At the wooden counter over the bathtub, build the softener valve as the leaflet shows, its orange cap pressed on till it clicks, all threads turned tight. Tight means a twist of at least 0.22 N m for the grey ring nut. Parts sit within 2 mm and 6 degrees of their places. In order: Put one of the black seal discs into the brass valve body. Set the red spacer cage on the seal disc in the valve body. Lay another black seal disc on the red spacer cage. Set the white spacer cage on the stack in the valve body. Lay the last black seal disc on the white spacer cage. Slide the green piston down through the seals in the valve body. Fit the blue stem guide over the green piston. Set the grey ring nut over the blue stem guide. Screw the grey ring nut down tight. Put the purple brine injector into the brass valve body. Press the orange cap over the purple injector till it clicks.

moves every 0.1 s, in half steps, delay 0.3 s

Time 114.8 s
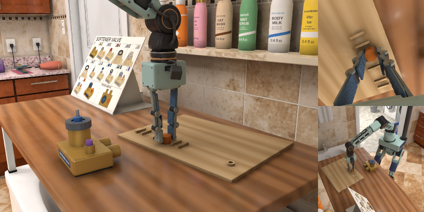C514 R500564437501600500416501446028e432454394

R429438446499524503500e433438455
R424448442498524504500e437440446
R421456439497526502500
R417466437497526502500
R416478435497524502500
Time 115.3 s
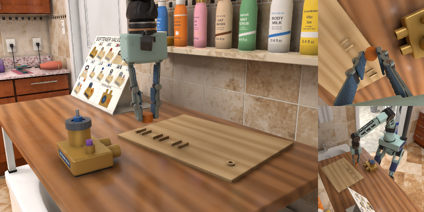C514 R485546426501600501406501465028e415436381

R421502437497524502500
R428526444498524501500
R451542465498520501500
R476544482498514501500
R492532495
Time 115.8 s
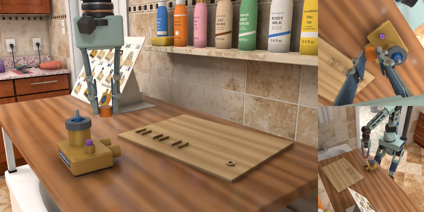C514 R463541410501600500401501488028e403424362

R499516498
hold
R501502502
hold
hold
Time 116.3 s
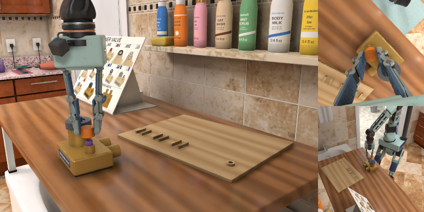C514 R459549406501600500400501496028e402425365

R500504500501502502500
R500510500
R500514500
R500514500
R500514500
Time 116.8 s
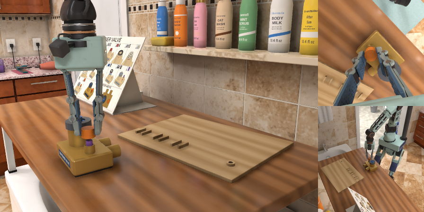C514 R459550406500600500400500497028e402426366

R500512500
R500510500
R500510500
R500512500
R500512500
